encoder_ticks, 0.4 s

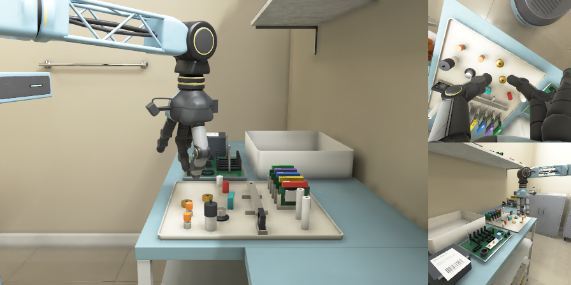R joints 59 90 85 108 92 -84 105, 682 -73 106, -3 5 -100, -55 83 6, 31, tips 0 -28 175, 30 125 157, 0 26 178, -30 118 163. Torso joints 601. Camera 830 -856 321, -12 97 -20, 99 12 0
2716,3069,3018,3271,3095,1088,3242,31,0,-28,175,30,125,157,0,26,178,-30,118,163,601

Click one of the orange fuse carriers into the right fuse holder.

2770,3068,3002,3219,3099,1096,3111,31,0,-29,176,30,125,157,0,26,178,-30,121,159,598
